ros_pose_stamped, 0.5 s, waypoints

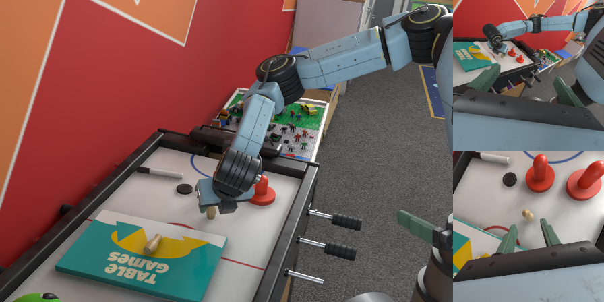R 453 -319 757, -9 -58 -81, -99 15 0, 48. L 298 103 1000, -5 -97 -25, -99 2 11, 110. Camera 862 499 1416, -40 -77 -49, -90 43 6
right_pose: {position: {x: 0.4531, y: -0.3195, z: 0.7568}, orientation: {x: 0.622, y: -0.720, z: 0.200, w: 0.233}}
right_gripper: {position: 0.0477}
left_pose: {position: {x: 0.2976, y: 0.1033, z: 0.9996}, orientation: {x: 0.578, y: -0.539, z: 0.395, w: 0.468}}
left_gripper: {position: 0.1100}

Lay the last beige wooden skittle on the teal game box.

right_pose: {position: {x: 0.4492, y: -0.3446, z: 0.7243}, orientation: {x: 0.622, y: -0.720, z: 0.200, w: 0.233}}
left_pose: {position: {x: 0.2976, y: 0.1032, z: 0.9998}, orientation: {x: 0.578, y: -0.539, z: 0.395, w: 0.468}}
